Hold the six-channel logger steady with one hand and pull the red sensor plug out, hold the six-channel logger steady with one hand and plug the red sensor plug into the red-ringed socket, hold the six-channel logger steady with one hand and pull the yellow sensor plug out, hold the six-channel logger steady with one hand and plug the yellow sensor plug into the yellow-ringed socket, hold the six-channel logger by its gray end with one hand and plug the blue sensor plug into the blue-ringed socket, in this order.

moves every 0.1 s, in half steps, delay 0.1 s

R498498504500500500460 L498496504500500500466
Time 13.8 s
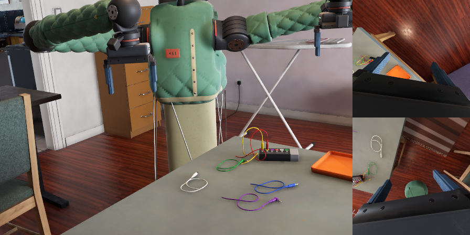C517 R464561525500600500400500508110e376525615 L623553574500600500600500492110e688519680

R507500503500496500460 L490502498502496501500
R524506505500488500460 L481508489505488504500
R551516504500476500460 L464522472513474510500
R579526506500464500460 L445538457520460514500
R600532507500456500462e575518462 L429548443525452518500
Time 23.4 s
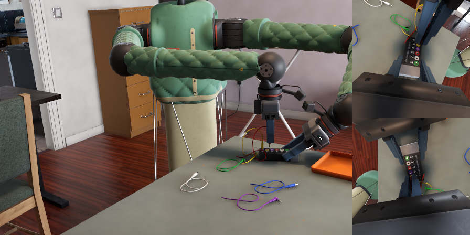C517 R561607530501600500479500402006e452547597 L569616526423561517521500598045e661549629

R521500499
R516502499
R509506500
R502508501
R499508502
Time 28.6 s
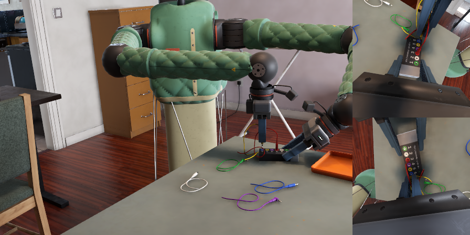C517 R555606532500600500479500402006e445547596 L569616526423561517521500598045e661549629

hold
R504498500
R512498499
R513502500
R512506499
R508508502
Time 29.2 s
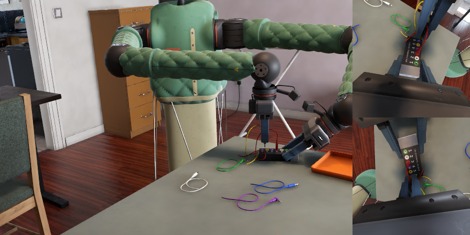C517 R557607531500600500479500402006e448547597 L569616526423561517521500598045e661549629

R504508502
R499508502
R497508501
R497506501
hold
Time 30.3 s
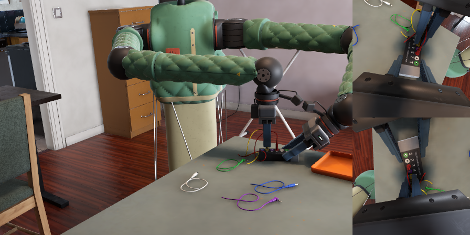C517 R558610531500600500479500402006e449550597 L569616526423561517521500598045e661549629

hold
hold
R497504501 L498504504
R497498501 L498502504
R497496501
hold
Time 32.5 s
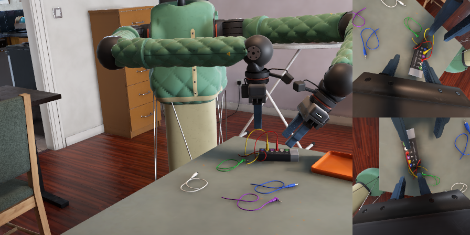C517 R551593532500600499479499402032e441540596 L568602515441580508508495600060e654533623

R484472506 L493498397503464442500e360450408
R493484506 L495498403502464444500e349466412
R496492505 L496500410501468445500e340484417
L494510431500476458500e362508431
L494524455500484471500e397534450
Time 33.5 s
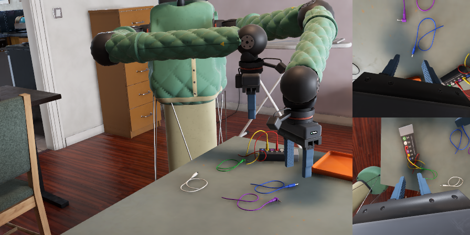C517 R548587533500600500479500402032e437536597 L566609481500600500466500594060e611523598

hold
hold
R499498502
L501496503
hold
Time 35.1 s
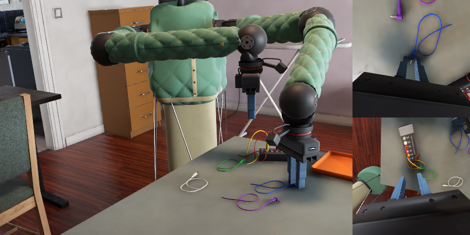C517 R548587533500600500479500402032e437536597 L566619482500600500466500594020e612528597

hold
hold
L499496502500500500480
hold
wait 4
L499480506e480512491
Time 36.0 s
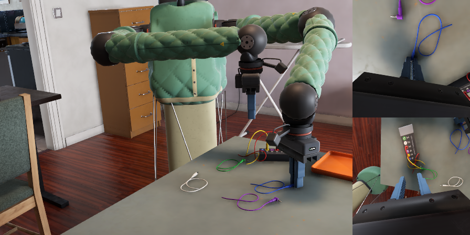C517 R548587533500600500479500402032e437536597 L566619482500600500466500594006e612529597

L501460512500502504500e491498496
L504434520499506511500
R501494503 L509420533500512520500
R511494501497500492500 L516420556497520534500
R522490495496500480500 L523434579498528547500e609522555
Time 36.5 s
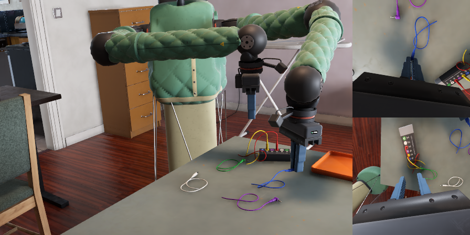C517 R548587533500600500479500402032e438536597 L567607485492600500471498596006e620523602

R542486486493500464500 L528450592498532556500e615542565
R558478480489500448500 L528458597498536561500
R566474478488500441500 L528466597499536559500
R568474477487500439500 L528468592498534556500
R565484479488500446500e503576504 L522472576498526547500e550558543
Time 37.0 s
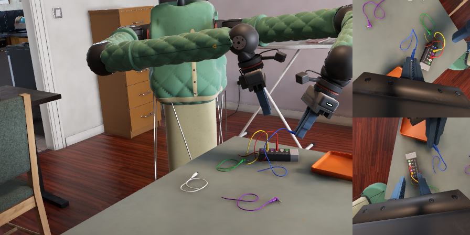C517 R560583529535593492479500402032e432547597 L574594509447584506502494600006e653531622

R561496482490500456500 L518478561498522537500e532544530
R550508488493500472500 L510484544499516526500e513534510
R536520493498500486500 L507490528501510518500
R522518495498500495500 L502492514
R513516495 L496490509500504504500
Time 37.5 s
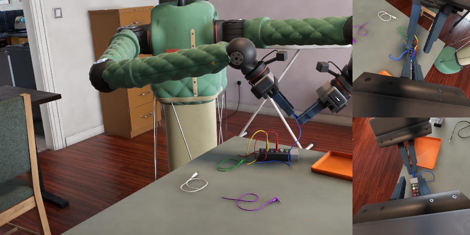C517 R575584524563577487479500402031e433560597 L579590523426565515520500598006e664540633

R505506503
hold
hold
hold
hold
hold
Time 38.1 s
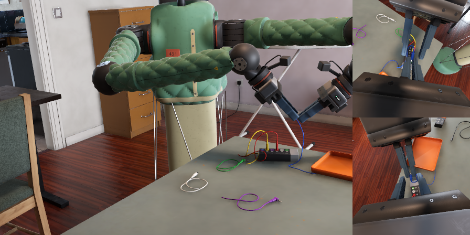C517 R577587524563576486479500402032e435562597 L579589523425564516521500598006e665540634

hold
R498494504500500500468
hold
R499496502
hold
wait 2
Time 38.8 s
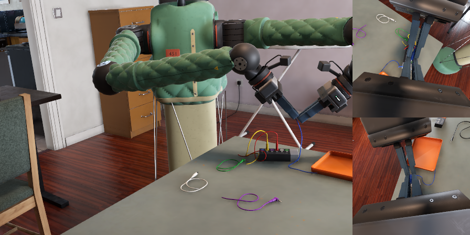C517 R577586524563577486479500402006e435562597 L579589523425564517521500598006e665541634

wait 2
L499496502500500500540
L499496502500500500540
L499496502500500500540
L496496503500500500540
R496496503 L496496503498500499540
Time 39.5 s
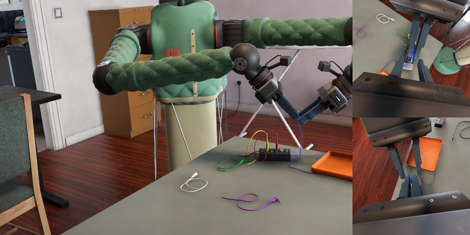C517 R577587524563577486479500402006e435562597 L579589523425564517521500598045e665541633

L498496504498500499531
L499496502
hold
hold
hold
R494496504501500503500 L504498502
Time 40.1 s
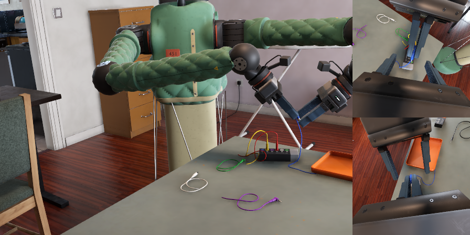C517 R577587524563577486479500402006e435562597 L579589523425564516521500598077e665541634

R483498508503500512500 L513500500
R465502514505500527500 L518510499501500498500
R443508522510500544500 L513530500
R428510526511500556500e533434495 L499548502500500496500
R426508527512500559500e542428495 L480556506
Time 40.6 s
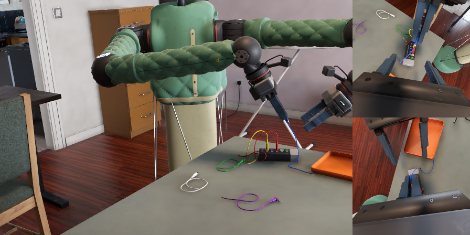C517 R568588527543590491479500402006e435555597 L582594523426565516521500598077e665542634

R431504525512500554500 L467548509498500495500
R442504520510500544500 L472542509e482520481
R456498515508500535500 L480524506
R470498512505500522500 L486518507
R483498508503500512500 L491510505499500497500
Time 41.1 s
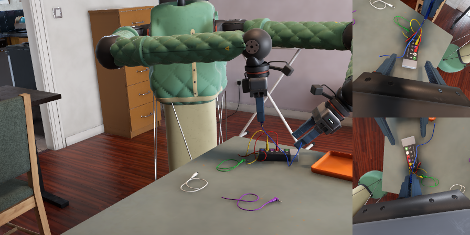C517 R553590532504600499479500402006e441540596 L576606524427567516521500598077e663545632

L495500502
hold
hold
hold
hold
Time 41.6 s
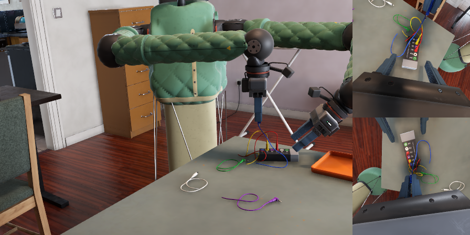C517 R552590532500600500479500402006e442538597 L575607524428568516521500598077e663545631

hold
hold
R501504503 L498508504501498503500
R504510502 L498520504
R506516501 L498530504500500504500
R506518501 L496532503500500504500
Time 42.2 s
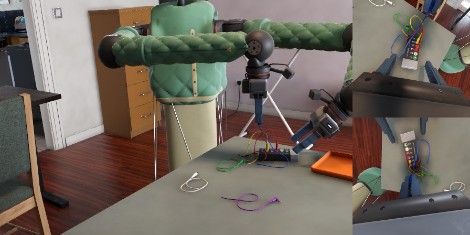C517 R553592532500600500479500402006e443539596 L575609524427567516521500598077e663547632

R504514502 L497524501500500504500
R501508503 L497514501
hold
hold
hold
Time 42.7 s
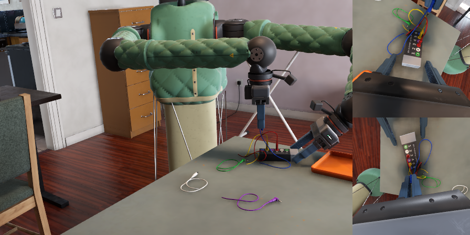C517 R554596532500600500479500402006e444542596 L575616524425564516521500598077e662551631

hold
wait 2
L498496504500500500460
L498496504500500500460
L499496502500500500460
L499496502500500500460
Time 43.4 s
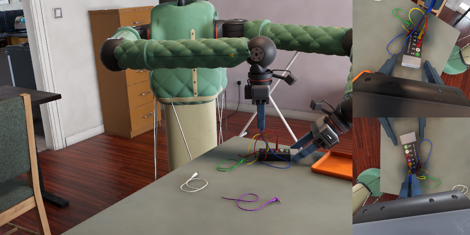C517 R554596532500600500479500402006e444542596 L575616524425564516521500598060e663551631

L499496502500500500490
L498496504500498500490
R499502502 L498496504500498500490
R499512502 L499496502500500500500
R499522502
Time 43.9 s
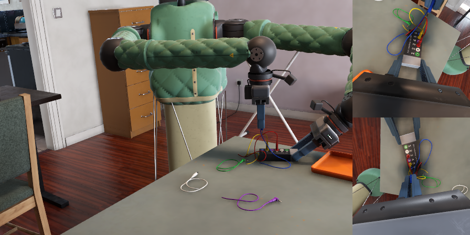C517 R554596532500600500479500402006e444542596 L575616524425564515520500598045e663551632

R499530502 L497498501e482504481
R498532504
R498528504
R498520504498500499500 L498500504
R499512502
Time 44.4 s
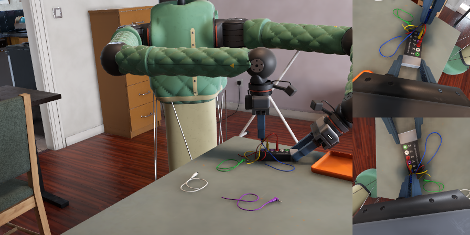C517 R554604532500600500479500402006e444546596 L575616524425564516520500598045e662550631

R499506502
R499502502
hold
hold
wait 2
R499502502
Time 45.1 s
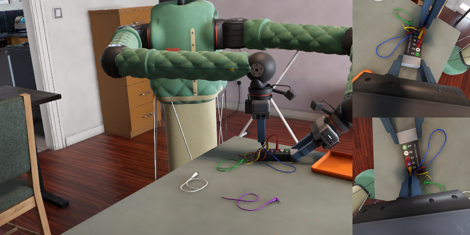C517 R554606532500600499479500402006e444547596 L575616524425564516520500598045e662550631

R500506500
R498506499
R497506501
R498508504
R498508504
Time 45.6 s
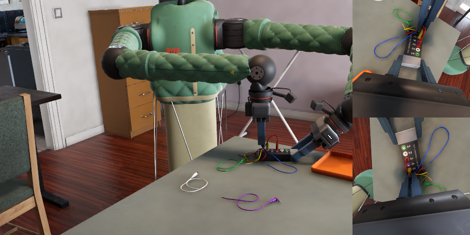C517 R554608531500600500479500402006e444549596 L575616524425564515520500598045e662550631

hold
R499504502
hold
hold
R499506502
R499512502e520512500
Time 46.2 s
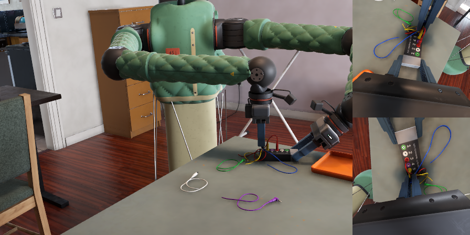C517 R554609531500600500479500402006e444549596 L575616524425564515520500598045e662550631

R499516502e520512500
R499516502
R499510502
hold
hold
R499504502
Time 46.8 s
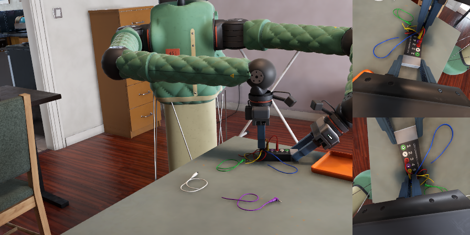C517 R554611531500600500479500402006e445549596 L575616524425564515520500598045e662551631

R498496504
hold
hold
R499496502500500500516 L498500504500500500526
hold
hold
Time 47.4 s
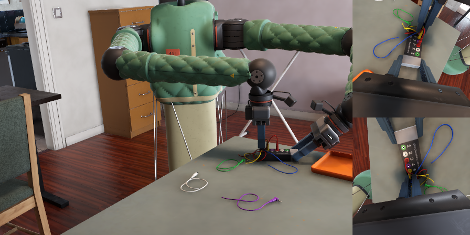C517 R554611531500600500479500402012e444549596 L575616524425564516520500598045e663551631

L496496503
R496490505 L496490503
R493478506 L498482504499500497500
R489462504 L499472502500500496500
R487444505 L499456502498500495500
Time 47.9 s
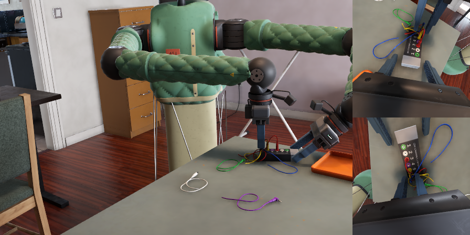C517 R554609532500600500479500402022e443548596 L575615524425564516520500598071e663550631

R482432505e503472499 L499446502497500492500e491476487
R482426505 L501440503499500493500
R482428505 L499442502499500493500
R485436504 L501452503499500493500
R487448505 L499462502
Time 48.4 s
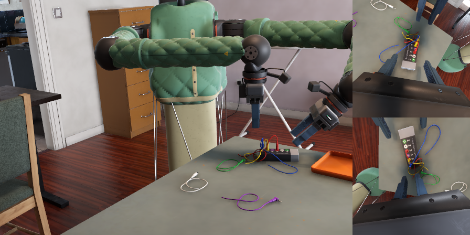C517 R550592532500600499479499402022e439540596 L575602524429569515520500598071e664543632

R491464505 L499474502499500497500
R494476504 L499484502
R496490503
hold
hold
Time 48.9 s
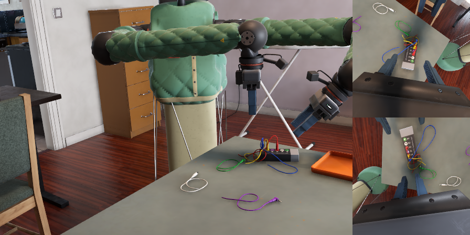C517 R548584533500600500479500402022e438536597 L576597524431571514520500598071e664541633

hold
hold
hold
hold
hold
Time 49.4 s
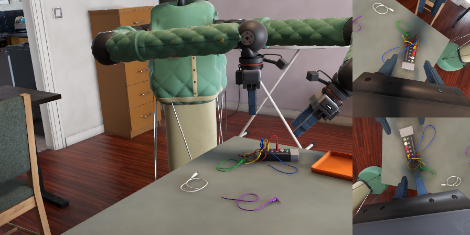C517 R548584533500600500479500402022e438536597 L576597524431571514520500598071e664541633

hold
hold
hold
hold
hold
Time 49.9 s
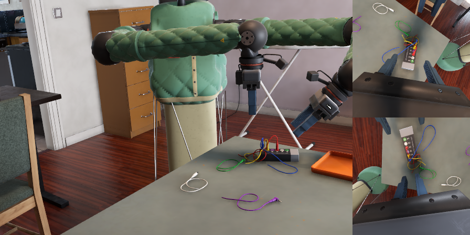C517 R548585533500600500479500402022e438536597 L576597524431571514520500598071e664541633

done
